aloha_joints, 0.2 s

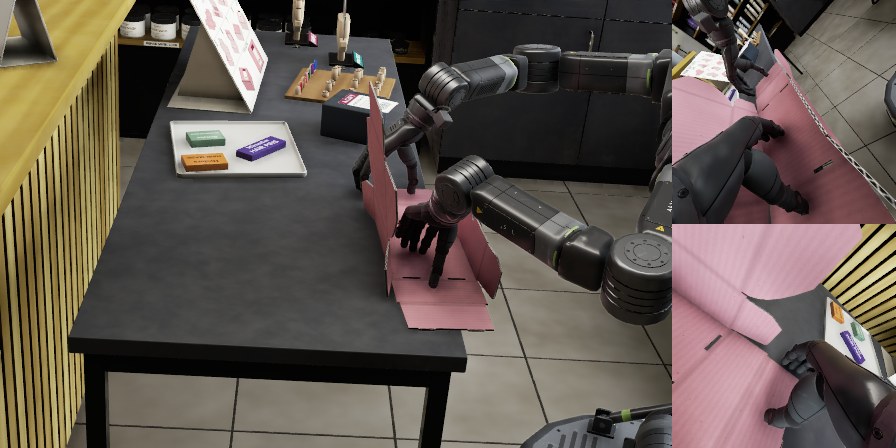R joints 91 9 -83 78 58 -71 47, 582 67 818, -8 -4 -100, 91 41 -9, 72, tips 15 3 124, 21 90 125, 4 91 125, -12 91 122, -27 92 108. L joints 27 76 -17 115 96 -61 -41, 437 322 814, 15 5 -99, -45 89 -3, 96, tips 15 13 123, 21 -101 125, 4 -106 125, -12 -107 121, -28 -103 103. Torso joints 180. Base. Camera 121 1846 1614, 27 -86 -43, -94 -33 7
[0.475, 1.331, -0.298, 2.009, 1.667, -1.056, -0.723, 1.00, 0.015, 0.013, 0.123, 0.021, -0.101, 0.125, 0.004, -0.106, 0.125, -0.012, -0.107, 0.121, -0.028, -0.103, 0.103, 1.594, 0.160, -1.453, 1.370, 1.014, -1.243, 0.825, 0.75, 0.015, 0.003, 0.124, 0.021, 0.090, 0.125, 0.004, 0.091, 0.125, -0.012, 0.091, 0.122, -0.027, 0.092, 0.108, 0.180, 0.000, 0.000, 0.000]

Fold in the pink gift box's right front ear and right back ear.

[0.453, 1.319, -0.321, 2.000, 1.646, -1.049, -0.736, 0.90, 0.022, 0.002, 0.125, 0.024, -0.091, 0.127, 0.004, -0.106, 0.126, -0.012, -0.107, 0.121, -0.028, -0.105, 0.101, 1.588, 0.172, -1.458, 1.400, 0.999, -1.246, 0.845, 0.75, 0.015, 0.003, 0.124, 0.021, 0.090, 0.125, 0.004, 0.091, 0.125, -0.012, 0.090, 0.122, -0.027, 0.092, 0.108, 0.178, 0.000, 0.000, 0.000]
